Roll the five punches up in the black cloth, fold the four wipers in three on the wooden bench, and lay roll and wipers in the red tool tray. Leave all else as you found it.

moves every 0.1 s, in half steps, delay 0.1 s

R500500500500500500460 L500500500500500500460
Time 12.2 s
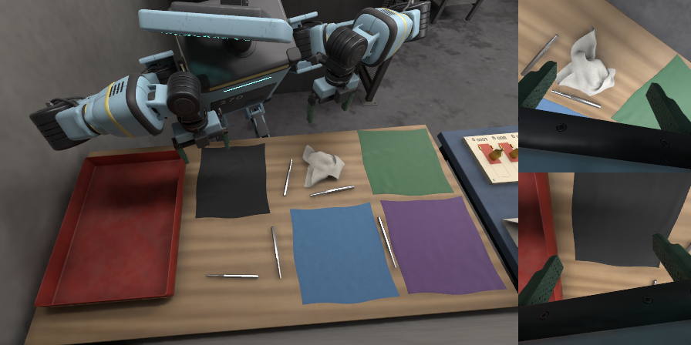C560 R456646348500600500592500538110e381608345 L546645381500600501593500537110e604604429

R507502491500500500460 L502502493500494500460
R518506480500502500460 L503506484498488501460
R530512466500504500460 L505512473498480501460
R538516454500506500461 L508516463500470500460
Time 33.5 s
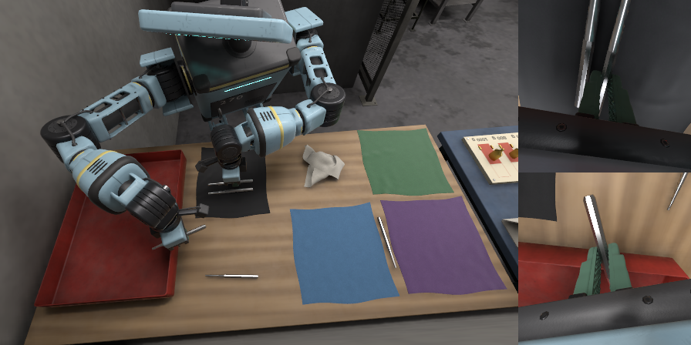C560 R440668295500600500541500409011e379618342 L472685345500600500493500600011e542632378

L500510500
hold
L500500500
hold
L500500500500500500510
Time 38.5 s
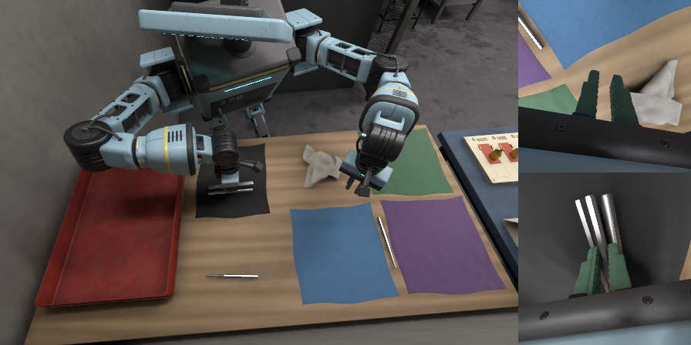C560 R471685341500600500508500400011e396617336 L561665327500600500419500558015e587624398

R500500500500500500508
hold
hold
hold
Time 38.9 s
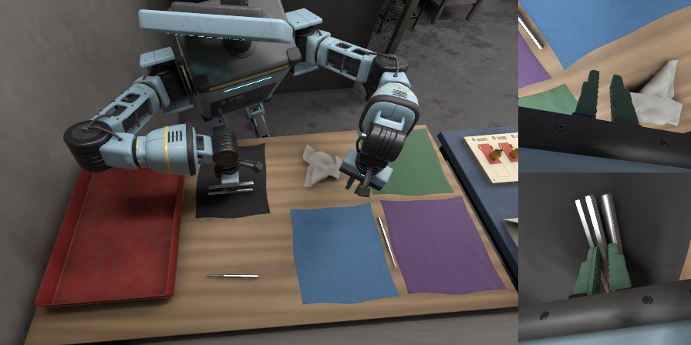C560 R471685341500600500508500400011e396617336 L561665327500600500419500558015e587624398

hold
hold
hold
R500476500500500500513
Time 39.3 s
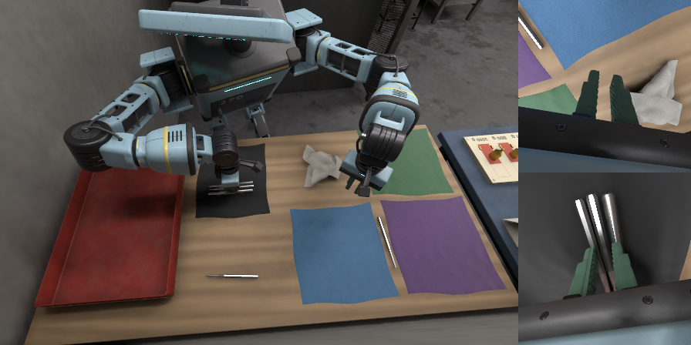C560 R471685341500600500508500400019e396617336 L561665327500600500419500558015e587624398

R500452496
R501440474499502498500e495472510
R502442448500504500500
R504464424500504500500
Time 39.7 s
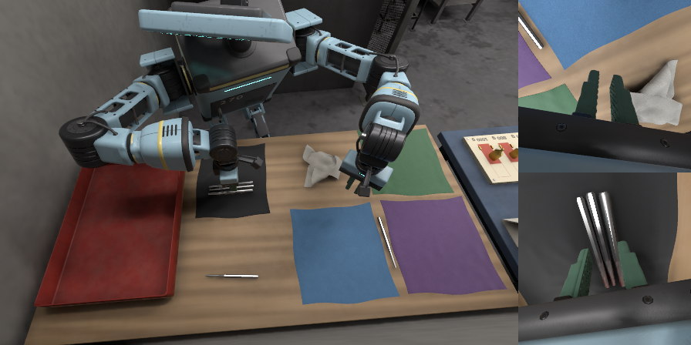C560 R471676339500600500507500400032e395613337 L561665327500600500419500558015e587624398

R506490406500504500500
R507500397500504500500
R507500397498504501500e527504492
R508502399498504501500
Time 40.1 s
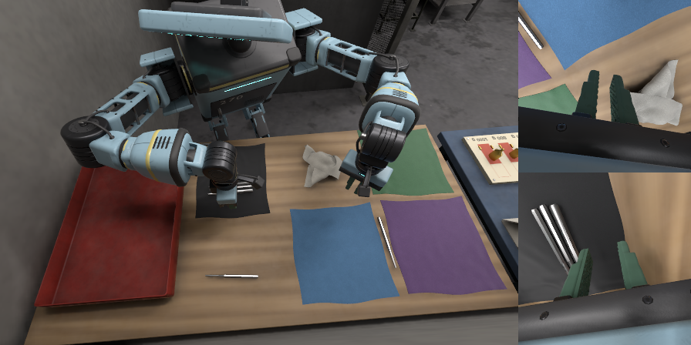C560 R472671320500600501504501400032e397614336 L561665327500600500419500558015e587624398

R508500399498504501500
R506502400498504501500
R507502397498504501500
R506500402498504501500
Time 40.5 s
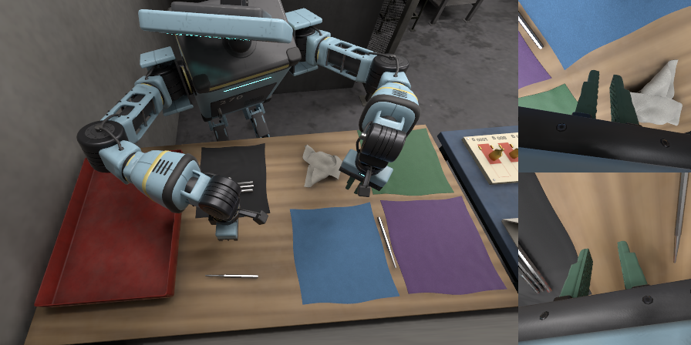C560 R474671298500600501501501400032e406616334 L561665327500600500419500558015e587624398

R508500405498504501500
R506510417498504501500
R506522430
R503532456497502499500
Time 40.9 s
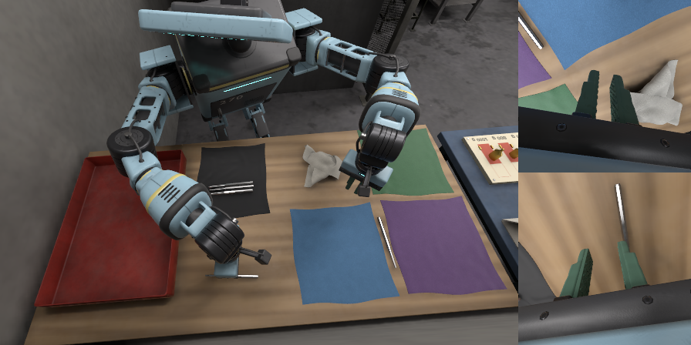C560 R475672278500600501498501400032e422620332 L561665327500600500419500558015e587624398

R502538482
R500528496498500501500
hold
hold
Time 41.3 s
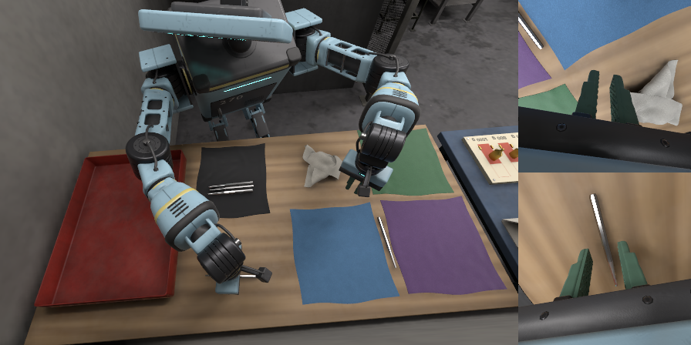C560 R475679272500600500497500400032e428625332 L560665327500600500419500558015e587624398

hold
R500518500
R498534501
R498542501
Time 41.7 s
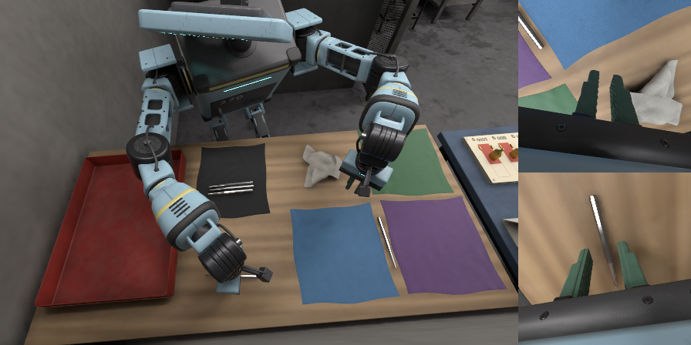C560 R475680272500600500497500400032e427626332 L561665327500600500419500558015e587624398

R498538501
R498524501
hold
hold
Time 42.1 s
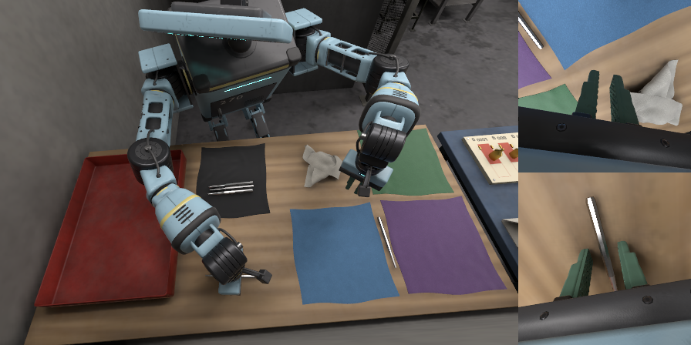C560 R475688272500600500497500400032e426630331 L561665327500600500419500558015e587624398

hold
R500500500500500500468
hold
hold
hold
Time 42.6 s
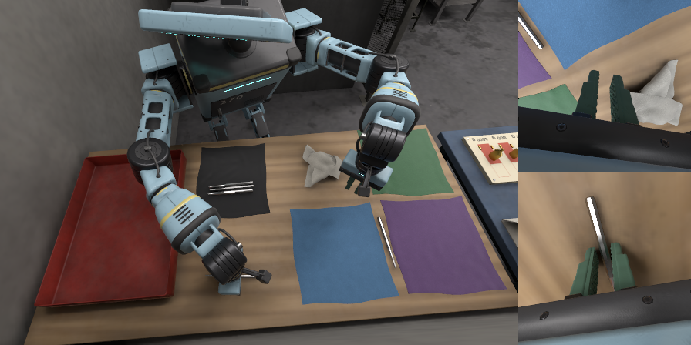C560 R475688272500600500497500400010e426630331 L561665327500600500419500558015e587624398

hold
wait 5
R500478500
R500454500
R500434513
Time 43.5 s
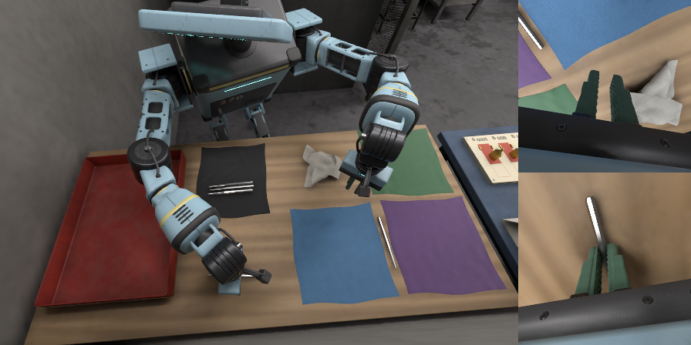C560 R475686272500600500497500400009e426629331 L561665327500600500419500558015e587624398

R500430528e476452505
R497450550500498500500
R495478574502496499500
R493494586502496499500
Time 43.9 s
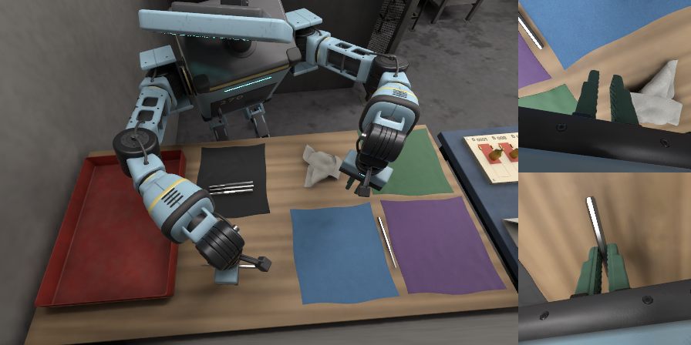C560 R475673278500600499498499400009e420620332 L561665327500600500419500558015e587624398

R495500589502496499500
R497500591502496499500
R496500593500496500500
R496500593500496500500e459486511
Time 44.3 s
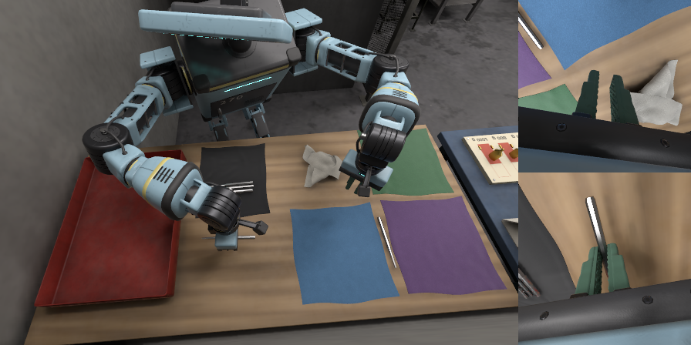C560 R473673297500600500501500400009e406617334 L561665327500600500419500558015e587624398

R496500593502496499500e469488509
R495500591502496499500e472486510
R495500591502496499500
R495500591502496499500
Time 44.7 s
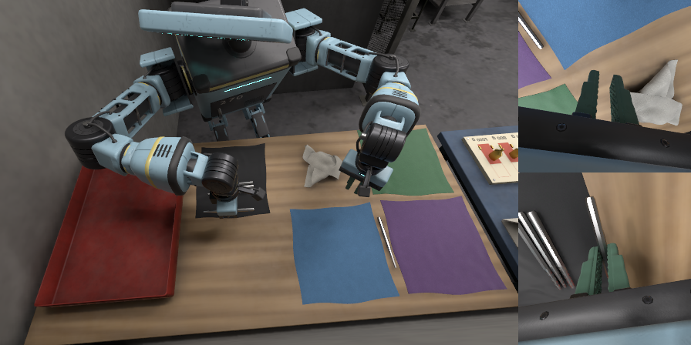C560 R472673317500600499504499400009e398614336 L561665327500600500419500558015e587624398

R495502591503496501500
R495516574
R498534552500498500500
R500542528
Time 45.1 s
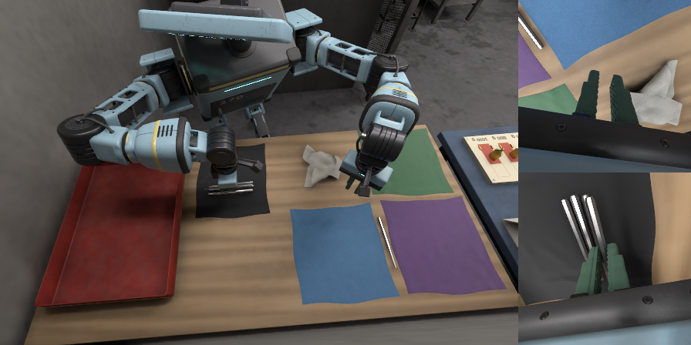C560 R471674336500600500507500400009e395613337 L561665327500600500419500558015e587624398

R500538511
R501524502e501506497
Re500498500
hold
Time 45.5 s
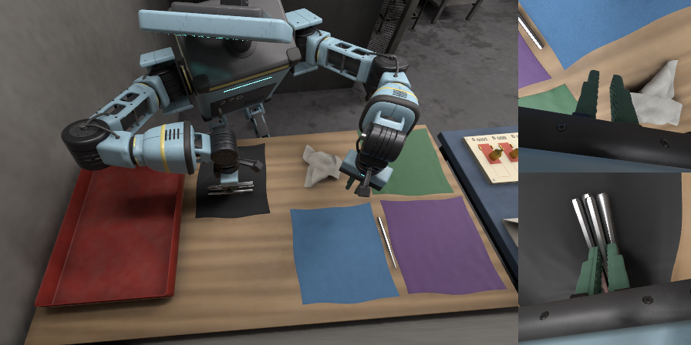C560 R471682340500600500507500400009e395616336 L561665327500600500419500558015e587624398

hold
R501512497
R501520497
R501516497
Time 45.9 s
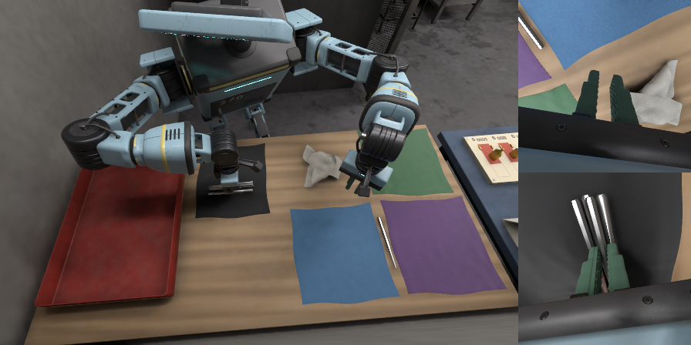C560 R471683340500600500507500400009e396616336 L561665327500600500419500558015e587624398

hold
hold
R500500500500500500510
R500500500500500500508
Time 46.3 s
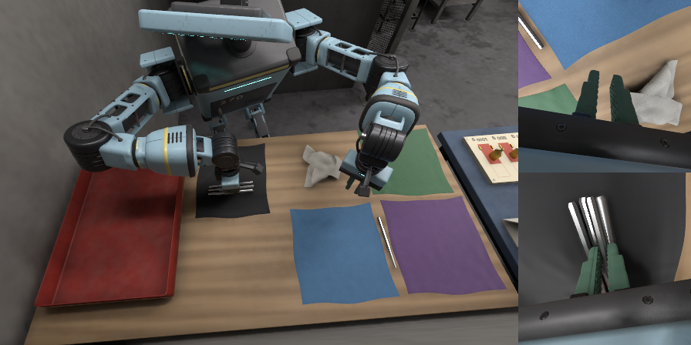C560 R471685339500600500507500400009e396617336 L561665327500600500419500558015e587624398

hold
hold
hold
hold
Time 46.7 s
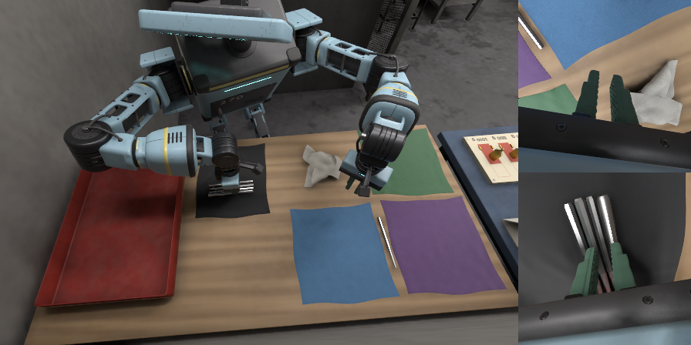C560 R471685339500600500507500400017e396617336 L561665327500600500419500558015e587624398

R500482500
R500458500
R499436496500498500500
R493428488500496500500e490470512
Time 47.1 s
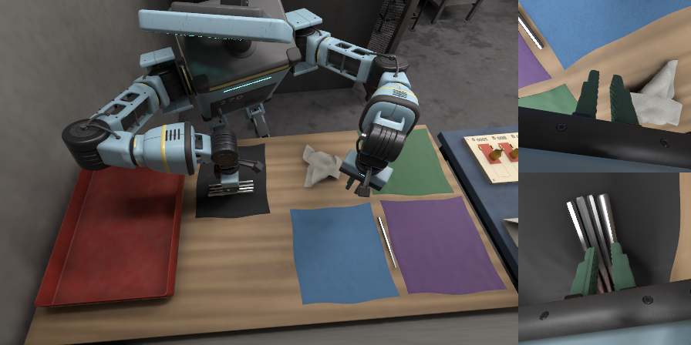C560 R471680339500600500507500400017e396615336 L561665327500600500419500558015e587624398

R482442464500492500500e480476514
R470462443500486500500
R462478431501482502500
R464484430501482502500
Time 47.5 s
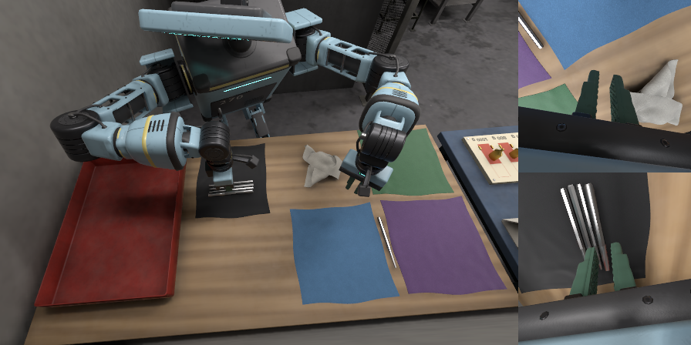C560 R468668332500600500514500401017e391611339 L561665327500600500419500558015e587624398

R471490445500486500500
R481494465500492500500
R491498482500496500500
R498500494
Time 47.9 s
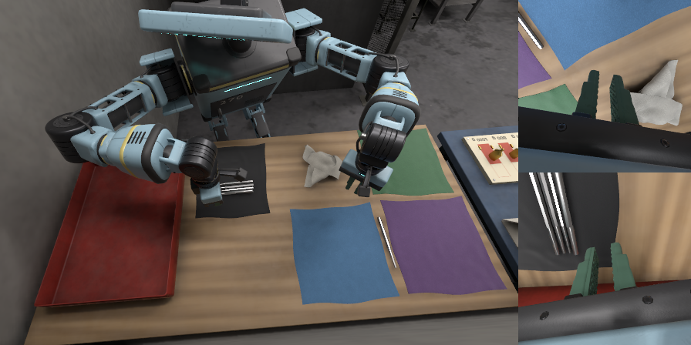C560 R461665320500600501524500403017e387613340 L561665327500600500419500558015e587624398

hold
hold
B500500499
B499502490
B497505474
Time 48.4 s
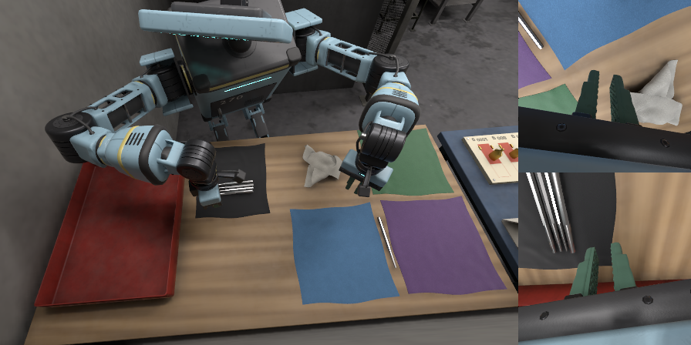C560 R461665320500600500525500403017e387613340 L560665327500600500419500558015e587624398

B496508458
B495510445
B494511438
B494511438
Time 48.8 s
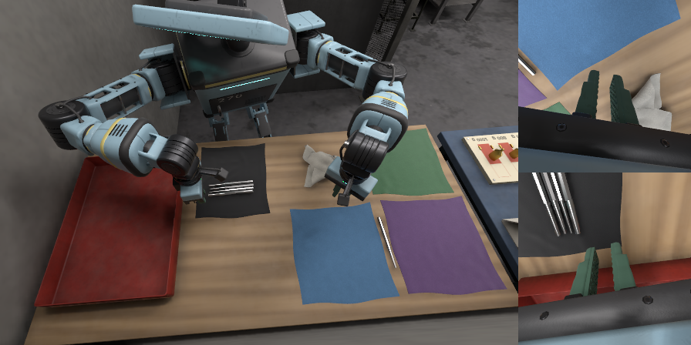C560 R447665324500600500513500401017e376613353 L547665320500600500426500567015e582624387

B495510444
B496508456
B498505472
hold
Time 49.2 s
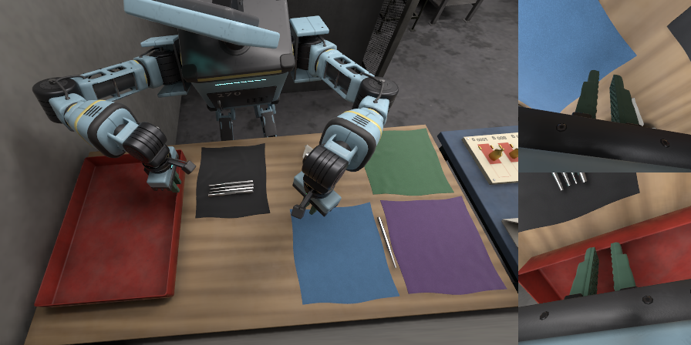C560 R429665333500600500496500400017e363613373 L526665312500600500439500579015e572624372

hold
hold
hold
hold
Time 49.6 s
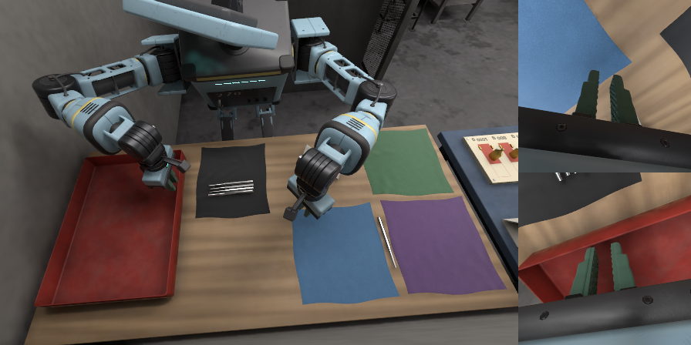C560 R427665334500600500495500400017e362613375 L524665311500600500440500580015e571624371

L518500498500492500505
L540502492500482500500
L562504488500474500500
L576504487500468500500
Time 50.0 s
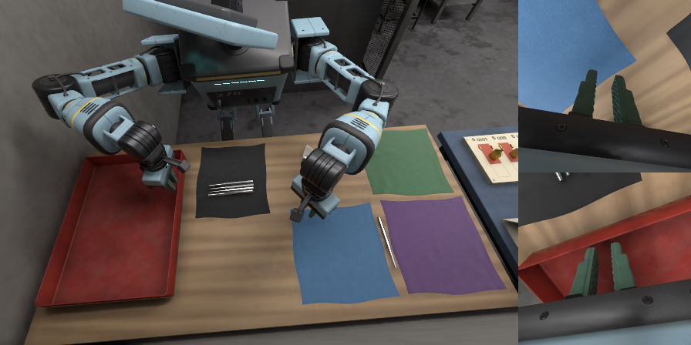C560 R427665334500600500495500400017e362613375 L528665310500600500435500576020e573624372

L582502485500466500500
L580502485500466500500
L580504485500466500500
L580504485500466500500
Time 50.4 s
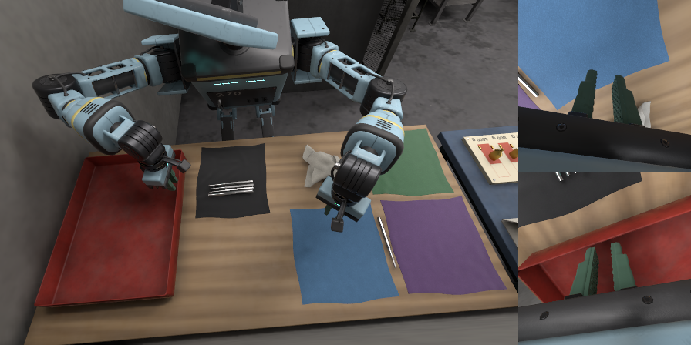C560 R427665334500600500495500400017e362613375 L545666307500600500418500557020e579625375

L580504485500466500500
L582504485499466498500
L582504485499466498500
L578502486500466500500
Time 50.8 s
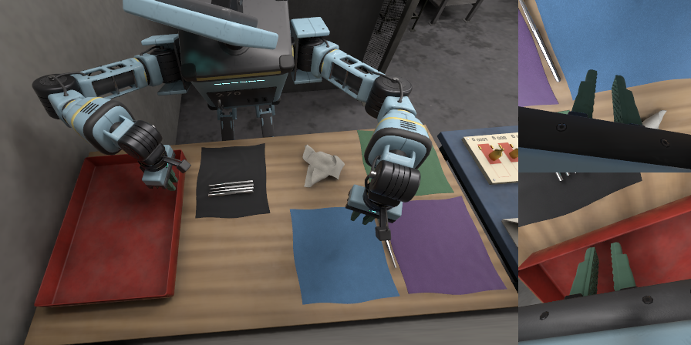C560 R427665334500600500495500400017e362613375 L563667304500600500406500534020e583626377

L578504486500464500500
L575510485499466498500
L556526486499470498500
L534540489500476500500
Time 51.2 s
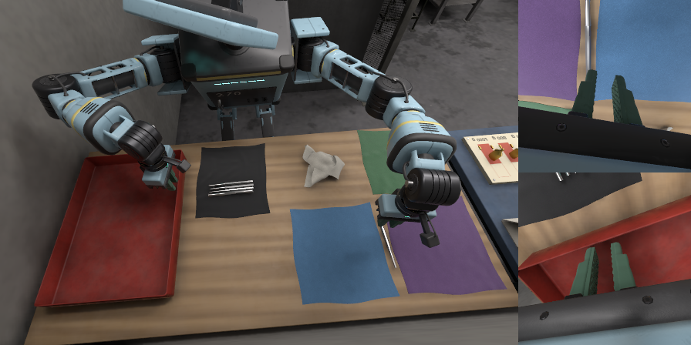C560 R427665334500600500494500400017e362613375 L580668301500600500400500508020e583626377

L516544492500482500500
L506538493499488498500
L501522497
hold
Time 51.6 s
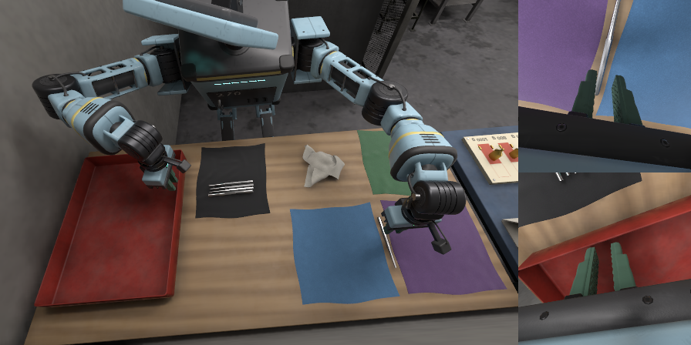C560 R427665334500600500494500400017e362613375 L585677299500600500400500493020e582630376

hold
L501518502498500501496
L501540502
L501550502
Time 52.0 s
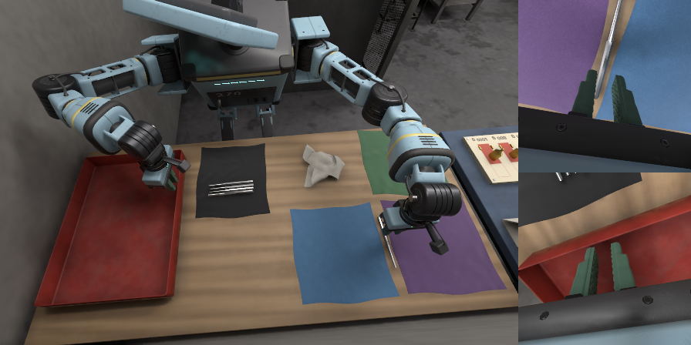C560 R427665334500600500495500400017e362613375 L585679299501600500400500493017e583631376

L501546502
L501526502
L500508500
hold
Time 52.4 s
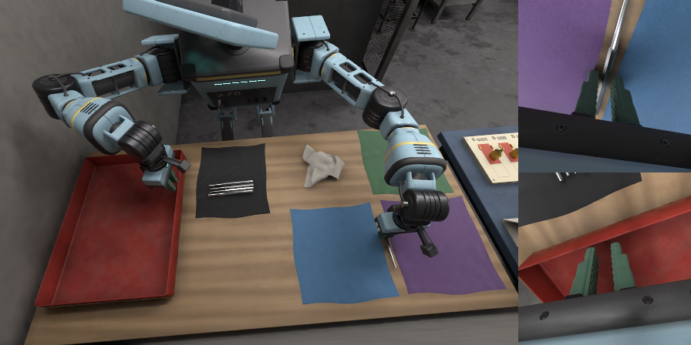C560 R427665334500600500495500400017e362613375 L585688300500600500400500493016e584636377

hold
L500500500500500500484
hold
hold
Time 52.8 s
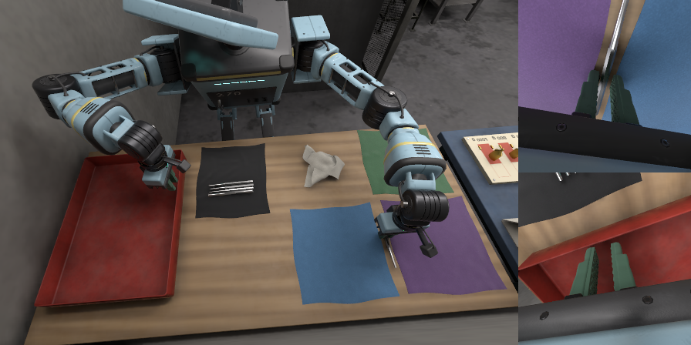C560 R427665334500600500495500400017e362613375 L585688300500600499400500493010e584635377

hold
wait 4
R499500496 L500478500
R500500494500498500500 L498454501
R500500489 L485432506500504500500
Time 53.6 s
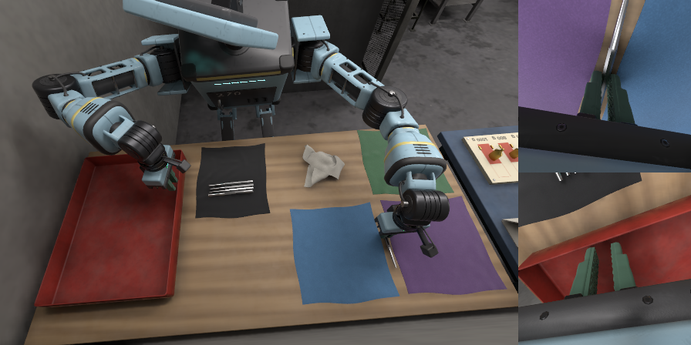C560 R427665334500600500494500400017e362613375 L585687300500600500400500493009e584635377

R499500485500498500500 L471426513502510499500
R499500485500498500500 L446448522500520500500
R497500486500498500500 L422478531501530502500
R499500485500498500500 L413496534503534501500e515494512
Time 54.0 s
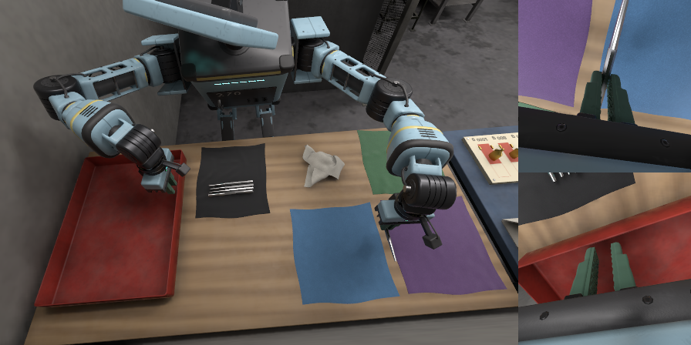C560 R427665331500600500496500400017e364614374 L579673302501600499400501501009e586629378

R499500485500498500500 L411500535502534499500
R499500485500496500500 L409500536500534500500
R499502485 L411500535501532502500
R499500485498498501500 L411498535501532502500
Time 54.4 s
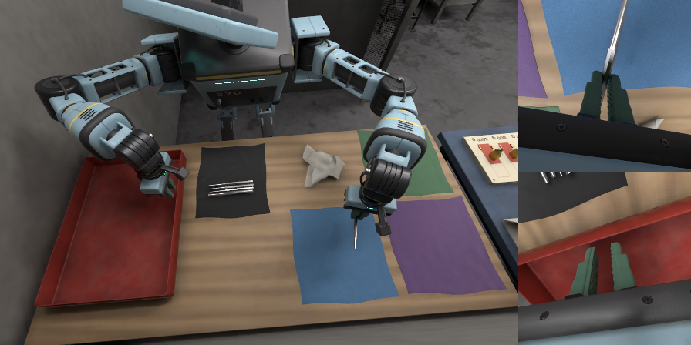C560 R426665328500600501498501400017e365614373 L559672310501600500404501527009e588628380

R499500485498498501500 L411500535500534500500
R499500485500498500500 L411500535500534500500
R499500485500498500500 L411500535501532502500
R499500485500498500500 L413500534501532502500
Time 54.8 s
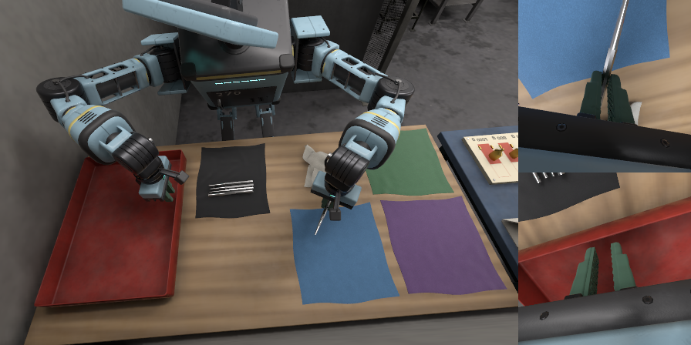C560 R426665325500600500500500400017e366614372 L540672318501600499413501550009e586628378

R499500485500498500500 L413498534500534500500e467492480
R497500486500496500500 L411498535502534499500e463492480
R497498486 L411498535502532499500e455494476
R499498485500498500500 L411498535500532500500e456494480
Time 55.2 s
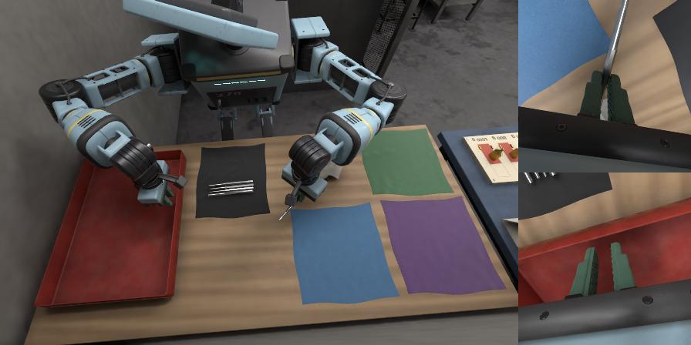C560 R426666321500600501502501400017e368615371 L520672325500600500429500570009e579628374

R499500485500498500500 L413500534500534500500
R499500485498498501500 L413500534500534500500
R499504485500498500500 L411502537500532500500
R499500485500498500500 L411498535501532502500
